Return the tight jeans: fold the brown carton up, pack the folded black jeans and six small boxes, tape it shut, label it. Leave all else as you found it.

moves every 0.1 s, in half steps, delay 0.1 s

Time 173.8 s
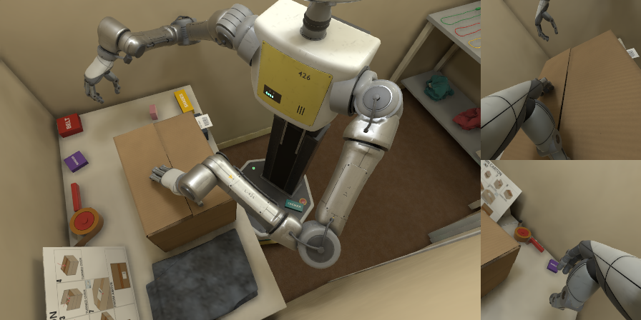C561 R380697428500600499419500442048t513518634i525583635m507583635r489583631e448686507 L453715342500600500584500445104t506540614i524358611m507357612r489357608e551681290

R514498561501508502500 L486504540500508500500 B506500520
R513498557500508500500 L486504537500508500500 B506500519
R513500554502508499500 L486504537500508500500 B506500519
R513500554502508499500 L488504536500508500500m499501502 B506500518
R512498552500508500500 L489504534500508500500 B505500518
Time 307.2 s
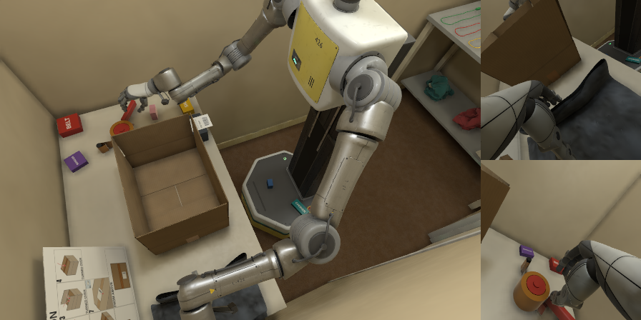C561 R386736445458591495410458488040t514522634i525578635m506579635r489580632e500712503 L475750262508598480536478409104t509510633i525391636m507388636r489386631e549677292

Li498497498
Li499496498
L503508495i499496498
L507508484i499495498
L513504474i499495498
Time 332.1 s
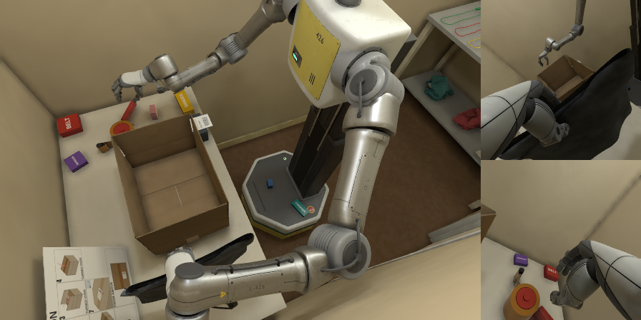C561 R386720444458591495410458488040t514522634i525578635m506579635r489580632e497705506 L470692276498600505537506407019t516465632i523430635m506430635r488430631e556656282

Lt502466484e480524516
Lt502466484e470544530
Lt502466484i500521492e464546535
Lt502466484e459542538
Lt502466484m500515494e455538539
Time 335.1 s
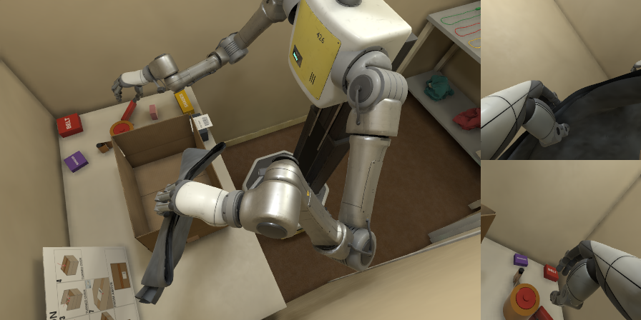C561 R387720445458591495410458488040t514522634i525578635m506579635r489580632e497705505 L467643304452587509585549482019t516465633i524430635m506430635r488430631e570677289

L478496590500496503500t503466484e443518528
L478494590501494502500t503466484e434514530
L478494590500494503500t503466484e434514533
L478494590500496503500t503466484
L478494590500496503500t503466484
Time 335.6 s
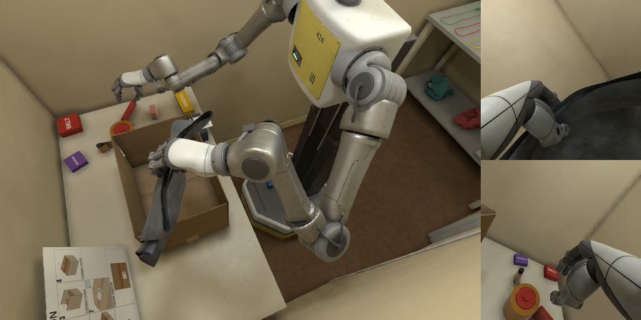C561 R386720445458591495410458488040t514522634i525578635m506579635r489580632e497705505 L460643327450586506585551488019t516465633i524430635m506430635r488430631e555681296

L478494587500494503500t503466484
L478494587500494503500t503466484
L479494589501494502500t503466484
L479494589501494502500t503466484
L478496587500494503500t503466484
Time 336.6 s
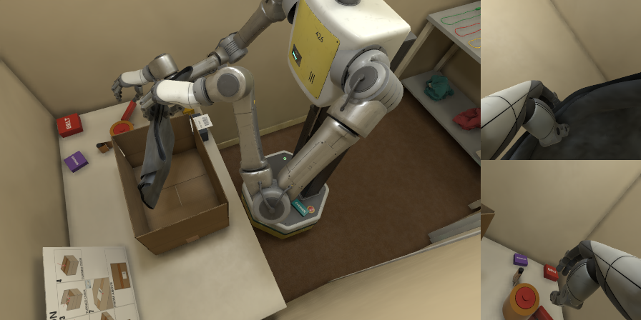C561 R386720445458591495410458488040t514522634i525578635m506579635r489580632e497705505 L447648368452588501588548498019t516465633i524431635m506430635r488430631e525683320

L504558499500496482500t503466484
L507556502500492482500t503466484
L513552507502488483500t503466484
L519544510503486485500t503466484
L523540512503484485500t503466484
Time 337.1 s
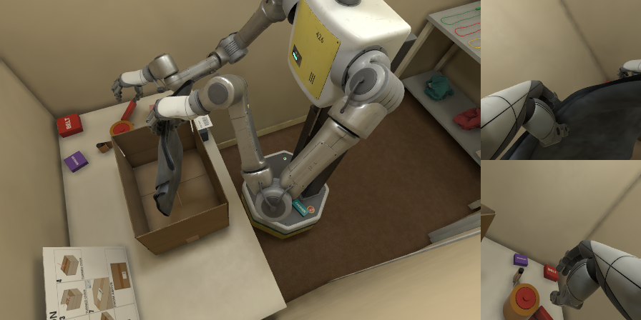C561 R386720445458591495410458488040t514522634i525578635m506579635r489580632e497705505 L449665369468595499595532504019t516465633i524431635m506430635r488430631e528689324

L526540513500484484500t503466484
L527538511500482484500t503466484
L526538513503482485500t503466484
L526540513503482485500t503466484
L524540514503482485500t503466484e500508516
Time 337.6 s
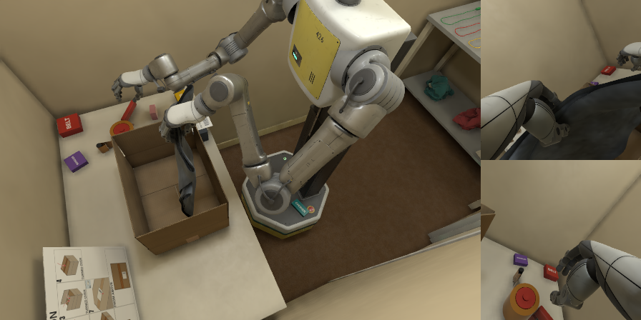C561 R386720445458591495410458488040t514522634i525578635m506579635r489580632e497705505 L455678372482598498596518520019t516465633i524430635m506430635r488430631e529694331

L524538514503482485500t503466484e485462450
L524536511501484486500t503466484e474426411
L517520499501488489500t503466484e480440434
L507502497t503466484e491474476
Lt503467485e496492495
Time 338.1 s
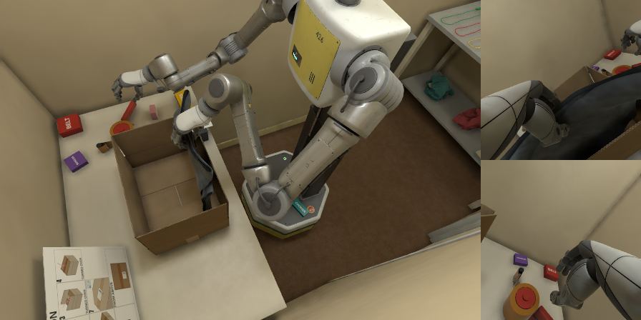C561 R386720445458591495410458488040t514522634i525578635m506579635r489580632e497705505 L461689375495600498594506534019t516465633i524430635m506430635r488430631e527686321

L504494502t503467485
Lt503466485
Lt503466484
L503494497t503466484
L503494495t503466484
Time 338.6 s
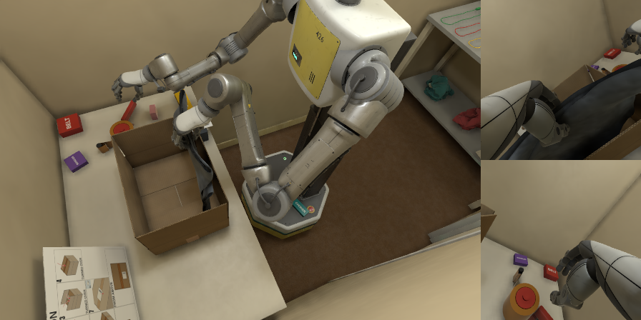C561 R386720445458591495410458488040t514522634i525578635m506579635r489580632e497705505 L461689375496600498594505535019t516466633i524431635m506430635r488430631e527686321

L505494496t503466484
Lt503466484
Lt503466484
Lt503466484
Lt503466484e494484487
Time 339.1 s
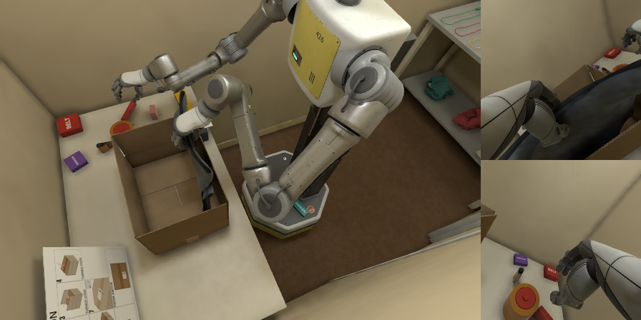C561 R386720445458591495410458488040t514522634i525578635m506579635r489580632e497705505 L461689375496600498594505535019t516466633i524431635m506431635r488430631e527686320

Lt503466484e483448457
L503494500t503466484e474414433
Lt503466484e471396433
Lt503466484e472388440
Lt503466484e474384449
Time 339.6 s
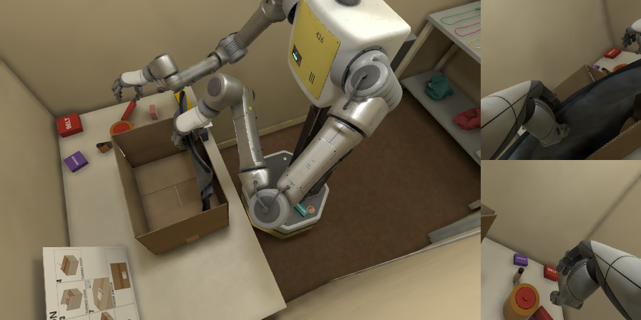C561 R386720445458591495410458488040t514522634i525578635m506579635r489580632e497705505 L461689375495600498594505534019t516466633i524431635m506431635r488430631e523671310

Lt503466484e474380459
Lt503466484e475376469
Lt503466484e476376481
Lt503466484e478372489
L504492499t503466484e477376503
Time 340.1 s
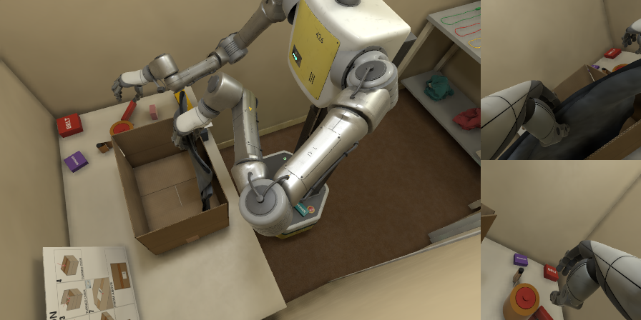C561 R386720445458591495410458488040t514522634i525578635m506579635r489580632e497705506 L461689375495600498594505534019t516466633i524431635m506431635r488430631e516640300

Lt503466484e482384510
Lt503466484e489424509
L502492499t503466484
L503494497t503466484
Lt503466485
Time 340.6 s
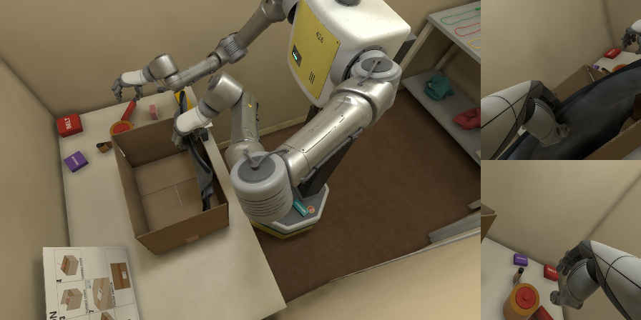C561 R386720445458591495410458488040t514522634i525578635m506579635r489580632e497705506 L461689375495600498594505535019t516466633i524431635m506431635r488430631e512618302

Lt503466485
L506506501500500497500t503466484
L510530502502498493500t503466484
L514554504504498489500t503466484
L515562506506498488500t503466484e495538507
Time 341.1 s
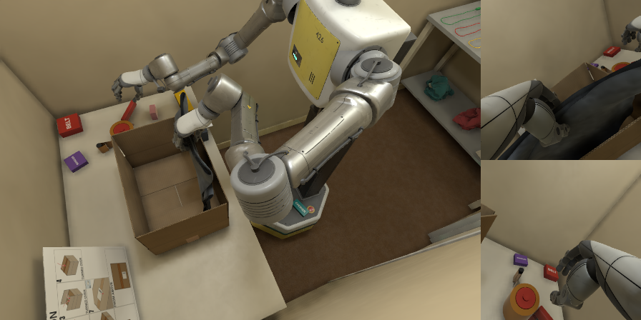C561 R386720445458591495410458488040t514522634i525578635m506579635r489580632e497705505 L462692375498600499594502535019t516466633i524431635m506431635r488430631e512620301

L514562504506496488500t503466484e497534505
L514560504504496486500t503466484e496540508
L514560504506498488500t503467485m500515493r501506498e499538506
L513566503504498492500t502471487i498524490m500517491r501508497e501542504
L502554499502500496500t503470487m500517492e499536508
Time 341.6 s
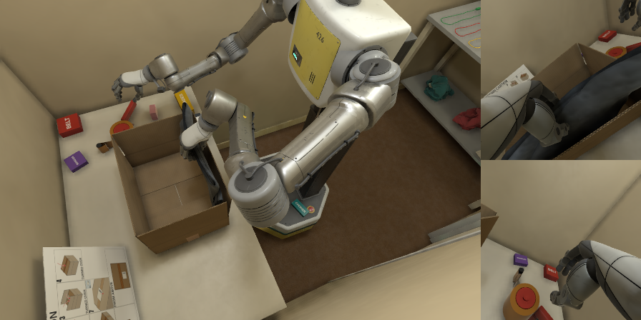C561 R387720445458591495410458488040t514522634i525578635m506579635r489580632e497705505 L465710376510599504592489537018t516464632i524429635m506429636r489429632e511630303

L491544495500500497500t503467485i498521492e499526506
L478534489t504466484m499514493r500504499e499520506
L465522485t504465484r500503500e500512503
L461526480t504465484e498510504
L460532479502500499500t504465484m500514494e496514508
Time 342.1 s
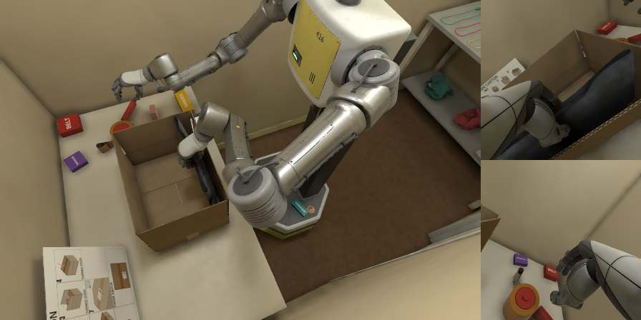C561 R387719445458591495410458488040t514522634i525578635m506579635r489580632e497705505 L460720375513599505592486538018t516466633i524432634m506431634r489431630e511636304

L459534482t504465484r500504499e496516508
L461530483t504465484e493520513
L462528485500500500500t504466484e493518513
L463530483t504466484e491516515
L463532483502500499500t504466484e491514515
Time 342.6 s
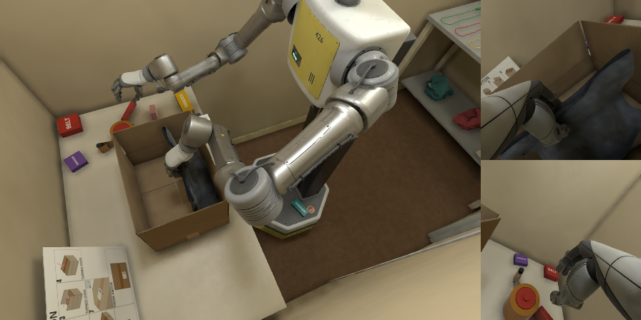C561 R386720445458591495410458488040t514522634i525578635m506579635r489580632e497705505 L448729369515599505591484537019t516466633i524431634m506431635r489431631e509640307

L465534482503500497500t504466484
L465536482503500497500t504466485
L465536482502500496500t504466485
L468536482502500496500t504466485
L470538486503500497500t504466485
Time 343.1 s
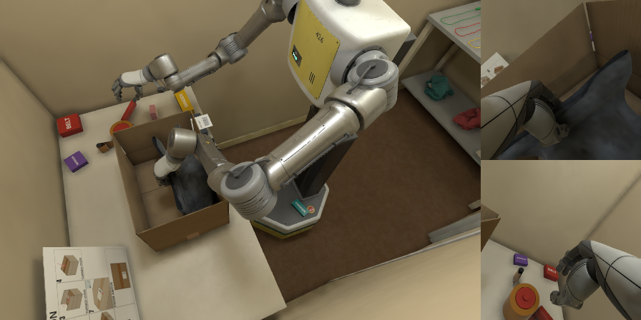C561 R386720445458591495410458488040t514522634i525578635m506579635r489580632e497705506 L438739365519598507591480537019t516466633i524431635m506431635r489431631e507644312

L473542486503498497500t505466485
L476542489502500496500t505466485e487526534
L478544489502500496500t505466484e485524535
L480542491t505466484
L484540493502500499500t505466485
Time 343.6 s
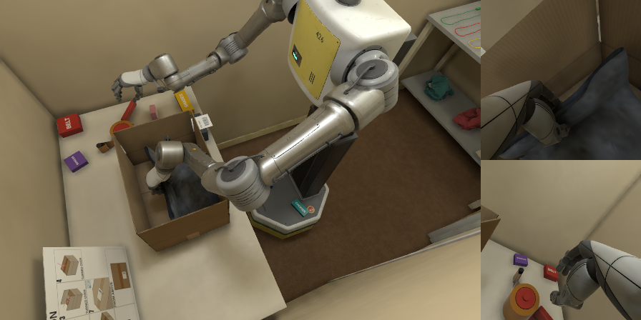C561 R386720445458591495410458488040t514522634i525578635m506579635r489580632e497705505 L430751362524597509590475537019t516466633i525431635m506431635r489430631e504651319

L489534493502500499500t505466485
L495532497t505466485
L495530497500500500500t505466485
L496526495t505466485
L499514498t505466485
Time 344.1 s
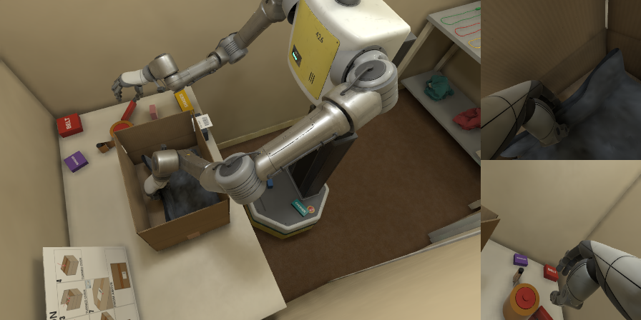C561 R386720445458591495410458488040t514522634i525578635m506579635r489580632e497705506 L426761360526596510589472536019t516466633i525431635m506431635r489430631e503658326

Lt505466485
Lt505466484
Lt505466484
Lt503478492i498513495m500509496r500503499
L502498499500500500500t500496499i500502499m500502499r500501500
Lt500501500i500499500m500499500r500499500
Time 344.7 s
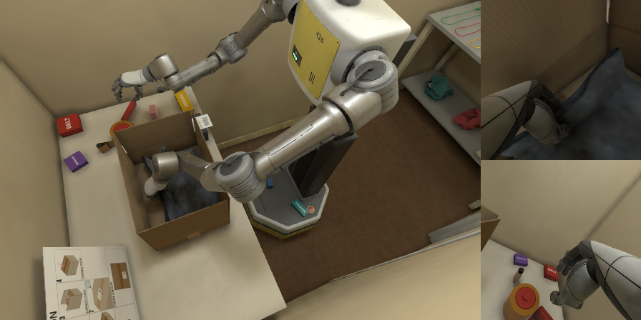C561 R386720445458591495410458488040t514522634i525578635m506579635r489580632e497705506 L426763360526596510589472536019t516466633i524431635m507431635r489430631e503660327

hold
Lt500500499i500499500m500499500r500499500
Li500499500m500499500r500499500
Lt499503500i500496500m500496500r500496500
Lt498509501i500491500m500492500r500492500
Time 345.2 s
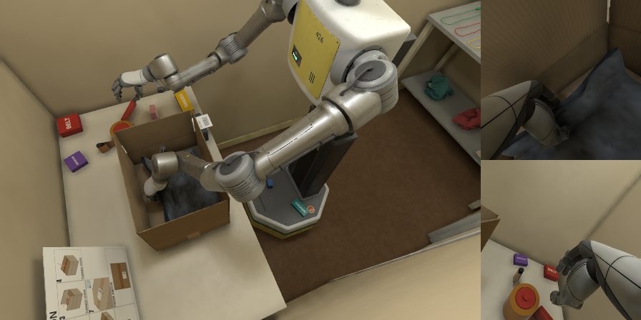C561 R386720445458591495410458488040t514522634i525578635m506579635r489580632e497705506 L426763360526596510589472536024t516468632i524428635m507428635r489428631e503660327

Lt498513502i500489501m500490500r500489500
Lt498511501i500490500m500491500r499491500
Li500496500m500495500
hold
hold
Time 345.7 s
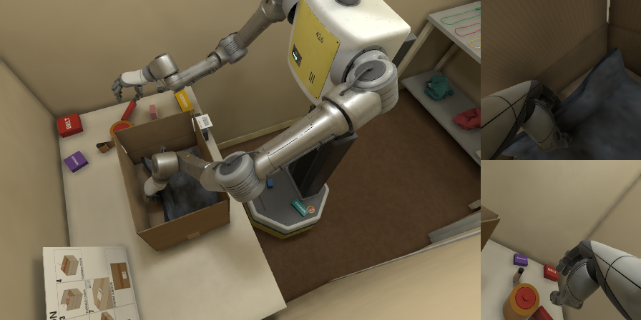C561 R386720445458591495410458488040t514522634i525578635m506579635r489580632e497705506 L426763360526596510589472536049t513482634i524416635m507416635r488416631e503660327

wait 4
L503496500
hold
L503496500
L500488500
L494468499e490478500
L490452500e487466497
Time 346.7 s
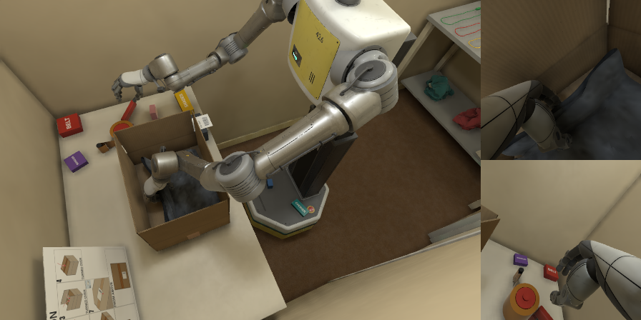C561 R386720445458591495410458488040t514522634i525578635m506579635r489580632e497705506 L426762360526596510589472536050t513482634i524417635m507416635r488416631e503659327

L487444500
L488446502
L487446500
L489448499
L486446499
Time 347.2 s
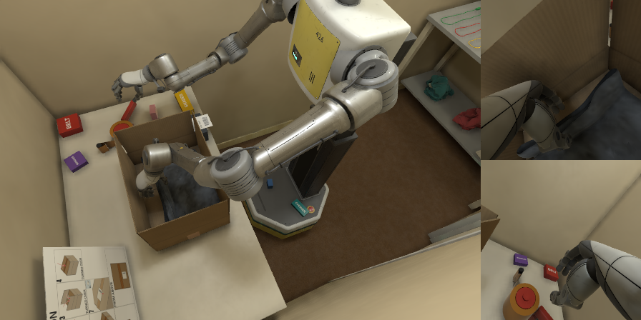C561 R386720445458591495410458488040t514522634i525578635m506579635r489580632e497705506 L422749361526596510589472536050t513482634i524417635m507416635r488416631e500650324

L488454502e487470506
L496474501
L502490499
L502496499
Lm500499500
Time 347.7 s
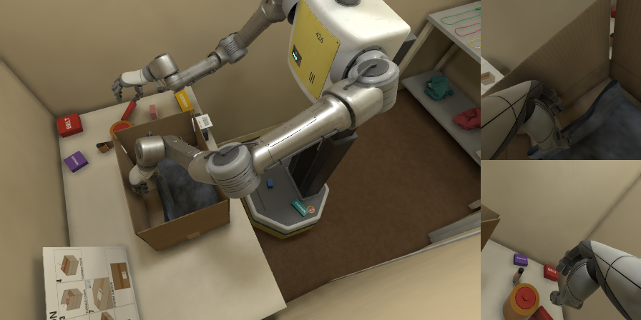C561 R386720445458591495410458488040t514522634i525578635m506579635r489580632e497705506 L419741361526596510589472536049t513482634i524417635m507417635r488416631e499644324

hold
L506498501m500498500
L529498510502500496500
L560500523505500491500
L577508528506500488500m500501500
L577518528506500488500m500501500e510506487
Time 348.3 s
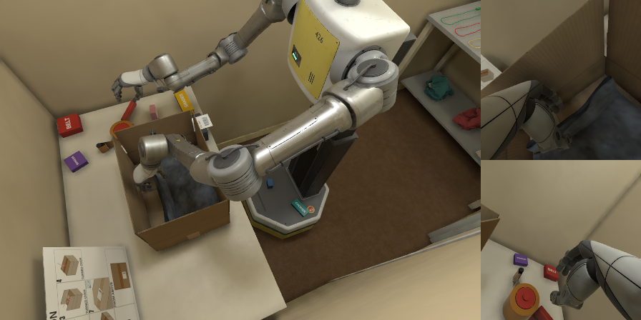C561 R386720445458591495410458488040t514522634i525578635m506579635r489580632e497705506 L425741363529595512588469536050t513482634i524417635m507415635r488416631e500643321

L555538520502500490500
L526554510
L497556500500500500500
L476548489498500507500
L463540483494500512500
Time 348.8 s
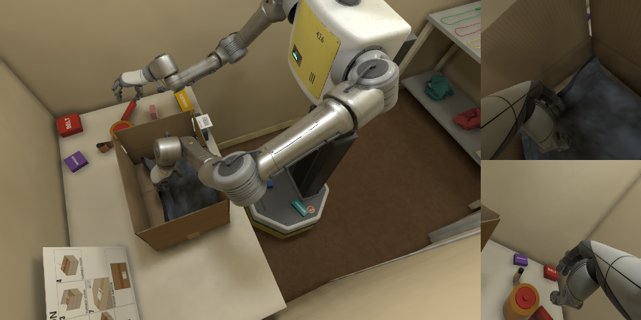C561 R386720445458591495410458488040t514522634i525578635m506579635r489580632e497705505 L435751367534593514586463536049t513482634i524417635m506418635r488416631e502650321

L458532480494500515500
L459528482494500515500
L465528482494500515500e497530531
L477530488496500514500e499528527
L491526495496500511500
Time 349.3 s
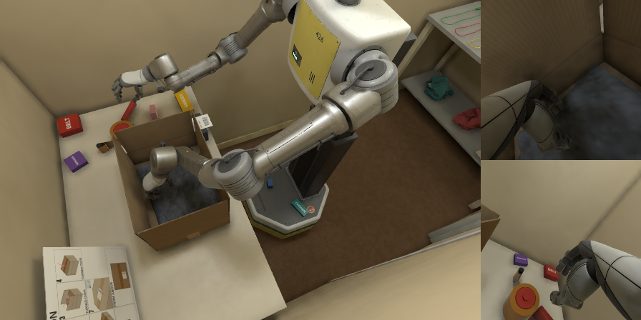C561 R386720445458591495410458488040t514522634i525578635m506579635r489580632e497705506 L424761363524597509589474537050t513482634i524417635m507417635r488416631e502658328

L504488499496500508500
L513442503498500507500
L517414505499500506500
L519412505500500503500e500442459
L514436504
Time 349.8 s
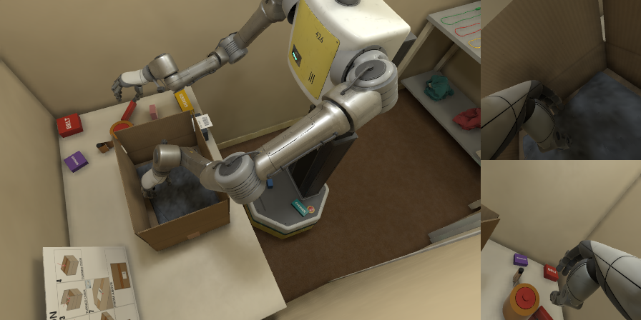C561 R386720445458591495410458488040t514522634i525578635m506579635r489580632e497705506 L424754363517598506591482537050t513482634i524417635m507417635r488416631e503655323

L507472502500500500500
hold
L502498499
R503500500i500501500 L503496500
R510522525501496489500t499496500i500504500m500504500r500504500 L508460501
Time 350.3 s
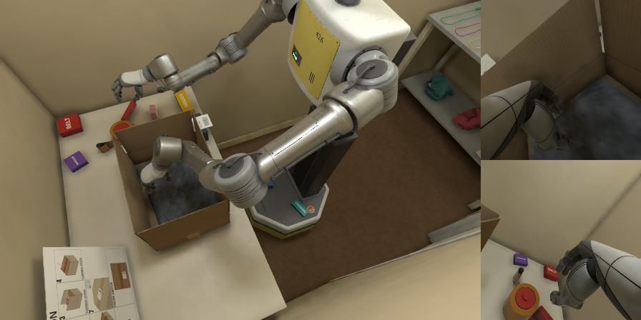C561 R386720445458591495410458488040t514522634i525578635m506579635r489580632e497705506 L425746363516598506591483537050t513482634i524417635m507417635r488416631e503650320

R517554556501492476500t499494500i500507500m500507500r500506500 L517416505e498444476
R521570576500490469500 L521390506e499424470
R522574580499490467500 L522388508e501424473
R520574579501490466500 L521388506e504426476
R518576573501490466500 L524388504500502500500e508426475
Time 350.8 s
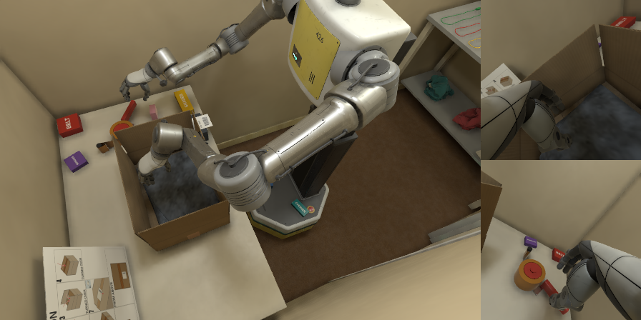C561 R391734459478597493404477482052t513517634i525585635m507586635r489585632e498700518 L429726365515599506591483537050t513482634i524417635m507417635r488416631e504636313

R516580554500492474500 L533394496499510506500e521430465
R512580534500494484500 L544400487497520513500
R510552515499498493500 L552414478497526518500
R507518505 L554434474496528521500
L554448474496530521500
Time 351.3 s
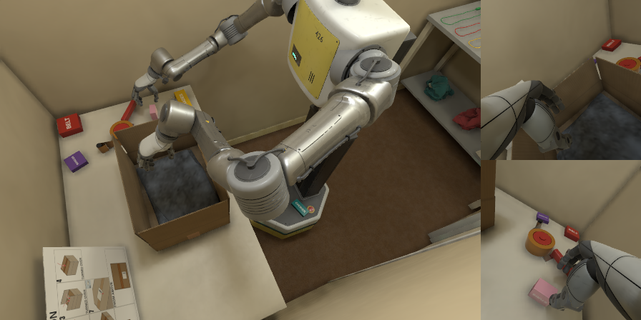C561 R394755472499600492403497476052t513517634i525585635m506586635r489586632e497696525 L437700363506600503596493526050t513482634i524417635m507416635r488416631e512619301

R502498499 L552456476495530522500
L551458474496530524500
L549460475498530523500e578490450
L537474483499522514500
L518488493
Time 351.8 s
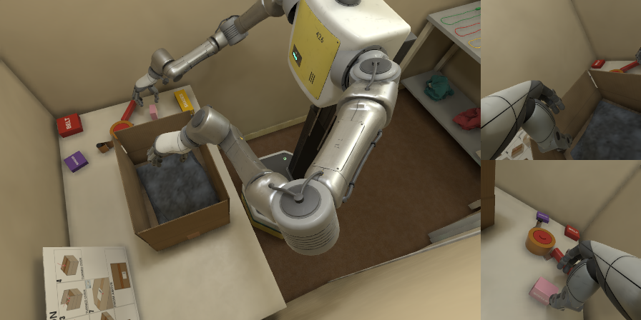C561 R395755472499600492403497476052t513517634i525585635m506586635r489586632e497696525 L449688356485599500599515499050t513482634i524417635m507416635r488416631e532616286

L504498499
hold
hold
hold
R504496499
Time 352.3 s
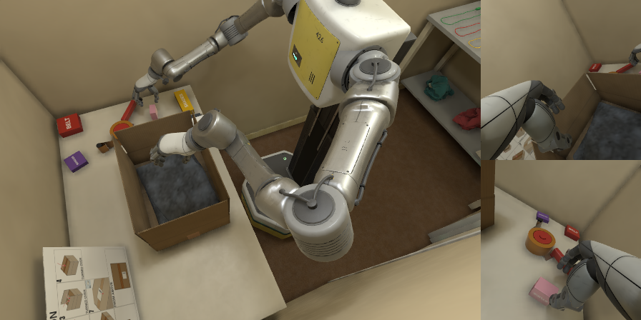C561 R394755472499600492403497476052t513517634i525585635m506586635r489586632e497696525 L451686355483599500598517495050t513482634i524417635m507416635r488416631e535615284

R503496497
R503496497
hold
hold
hold
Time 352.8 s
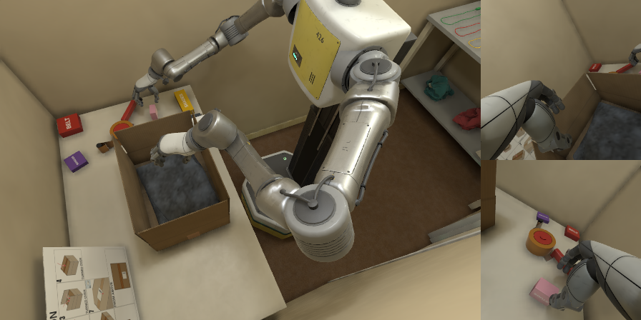C561 R395755471498600492403497476052t513517634i525585635m506586635r489586632e497696525 L451686355483599500598517495050t513482634i524417635m507416635r488416631e535615284

Le500514500
Le509552492
Le518584490
Le519596495
L502498499e517598502
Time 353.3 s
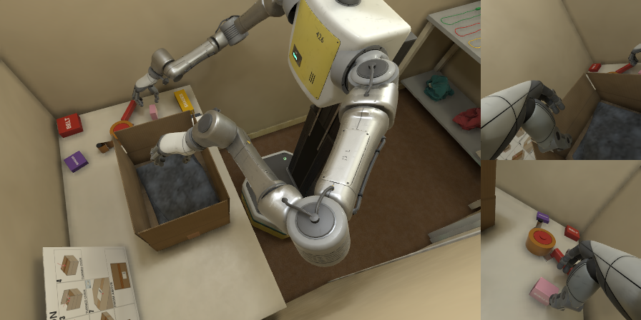C561 R395755472498600492403497476052t513517634i525585635m506586635r489586632e497696525 L451686355484599501599516495050t513482634i524417635m507416635r488416631e537625283

Le516602507
L503500500500500503500e517604515
Le516608523
Le512614537
Le508616548
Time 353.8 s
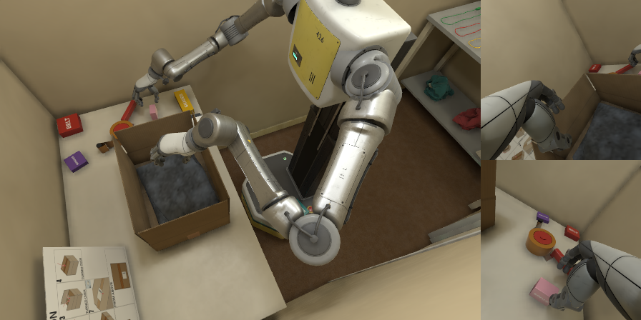C561 R395755471498600492403497476052t513517634i525585635m506586635r489586632e497696525 L451686355483599501598517495050t513482634i524417635m507416635r488416631e542651285

L500498500e505614557
Le501612571
Le498608584
Le496604593
Le491594603
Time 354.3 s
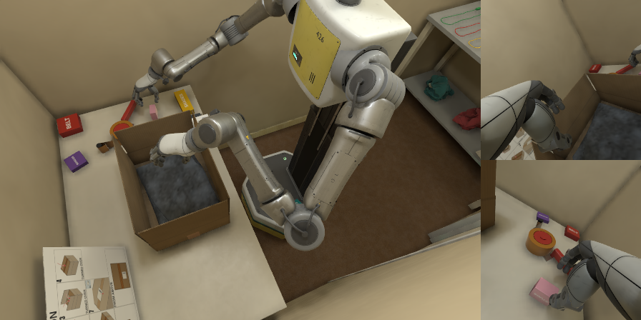C561 R395755471498600492403497476052t513517634i525585635m506586635r489586632e497696525 L451686355483599502598517495050t513482634i524417635m507416635r488416631e544681301

Le488584613
Le483572619
Le485546592
L503498503
hold
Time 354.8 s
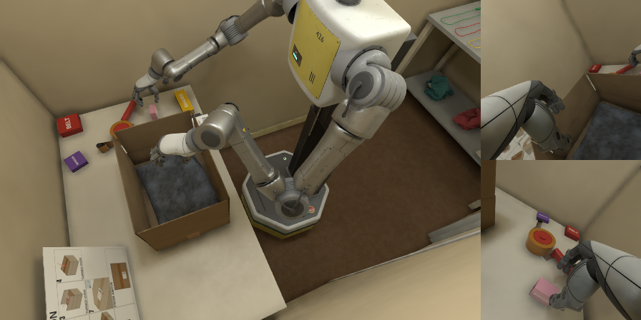C561 R395755472498600492403497476052t513517634i525585635m506586635r489586632e497696525 L451686355483599501598517495050t513482634i524417635m507416635r488416631e543702329

hold
hold
L528504467500504503500
L555510435499508506500
L571514416501510507500
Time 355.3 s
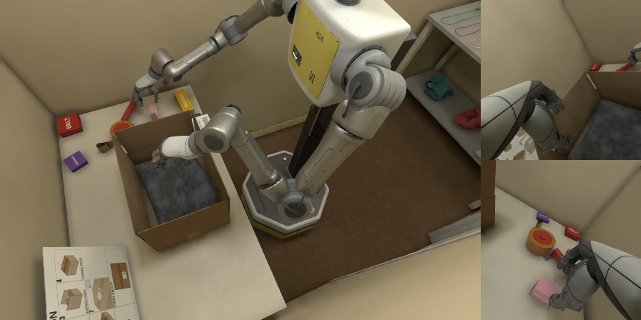C561 R394755472499600492403497476052t513517634i525585635m506586635r489586632e497696525 L454687351482598501598518493050t513482634i524417635m507416635r488416631e545702328

L571514416503510507500
L568514419502510506500e596506463
L565514421502510506500
L563516423502508506500
L565514421501508507500
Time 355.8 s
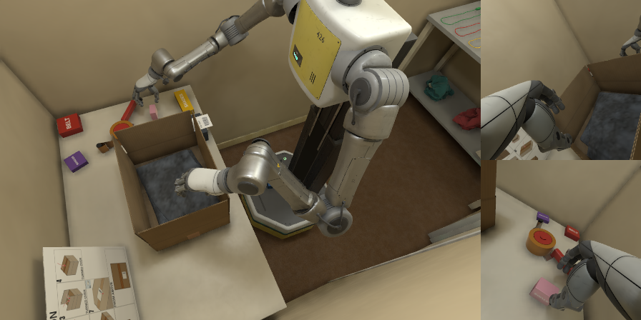C561 R395755471498600492403497476052t513517634i525585635m506586635r489586632e497696525 L472691330475597505595525484050t513482634i524417635m507416635r488416631e572705317

L567514420501510507500e594484476
L567516420502510506500e589482479
L567516420502510506500e584478483
L567514420501510504500e578474485
L565514421501508504500
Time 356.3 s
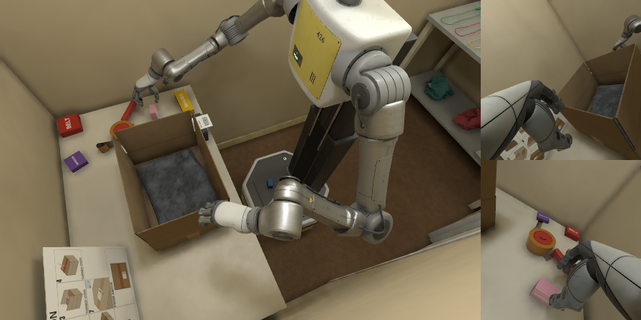C561 R395755471498600492403497476052t513517634i525585635m506586635r489586632e497696525 L489695308470595508592531476050t513482634i524417635m507416635r488416631e598700310

L560514428501508507500
L539508456
L515502483500502500500
hold
hold
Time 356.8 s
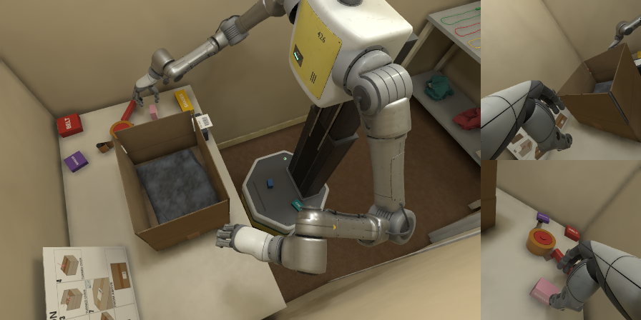C561 R395755471498600492403496476052t513517634i525585635m506586635r489586632e497696524 L499698296467594510589535471050t513482634i524417635m507416635r488416631e611695309

hold
hold
L504498505
hold
hold
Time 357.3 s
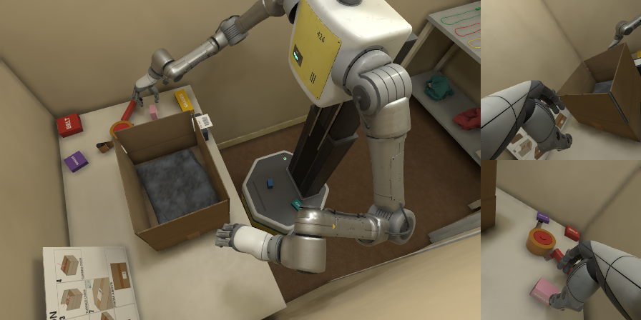C561 R395755471498600492403496476052t513517634i525585635m506586635r489586632e497696524 L499698296467594510589534471050t513482634i524417635m507416635r488416631e611695308

hold
R503518500492502499500
R504536499485504497500
R506542501487504497500
R501536502
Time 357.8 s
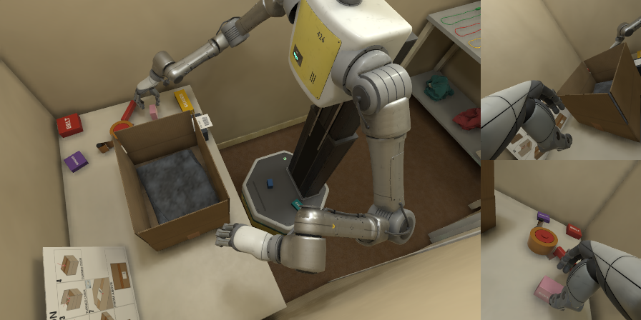C561 R395760471500599485403496478052t513517634i525585635m506586635r489586632e498697523 L498698296467594510589534471050t513482634i524417635m507416635r488416631e611695309

R501534502
R503534500
R503534500
R503532500
R501518502
